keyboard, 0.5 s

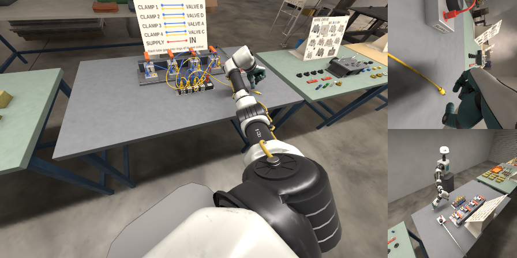R 384 446 627, 47 80 -37, 58 3 82, 13, tips 18 27 106, 17 67 108, 7 44 74, -10 40 66, -22 39 60. Base. Camera 503, 5 82 58, 100 -6 0

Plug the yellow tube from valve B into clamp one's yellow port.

> d38 f7 w3 i1 q12
